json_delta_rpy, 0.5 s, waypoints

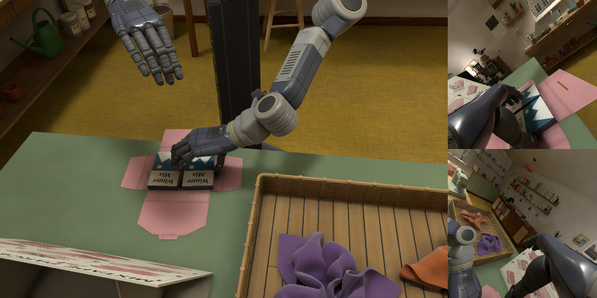R 508 -223 308, 40 15 -91, 85 31 42, 96, tips 15 -12 123, 21 106 124, 4 106 125, -13 107 122, -28 104 102. L 474 -196 34, -9 -33 -94, 24 91 -34, 78, tips 15 0 125, 21 -93 126, 4 -93 125, -12 -94 121, -27 -95 107. Base. Camera 1084 -184 661, -71 6 -70, 16 98 -8

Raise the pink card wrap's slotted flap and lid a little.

{"right": {"position": {"x": 0.4, "y": 0.7, "z": 0.0}}, "left": {"position": {"x": -0.5, "y": -2.9, "z": 26.4}, "rotation": {"roll": 0.1, "pitch": 0.0, "yaw": 0.5}, "grip": 0.81, "thumb": {"thumb_x": 0.3, "thumb_y": -0.8, "thumb_z": 0.0}, "index": {"index_x": -0.8, "index_y": -0.5, "index_z": -0.1}, "middle": {"middle_x": 0.0, "middle_y": 0.2, "middle_z": 0.0}, "ring": {"ring_x": 0.1, "ring_y": 0.5, "ring_z": -0.1}, "little": {"little_x": -0.3, "little_y": 0.1, "little_z": 0.1}}}
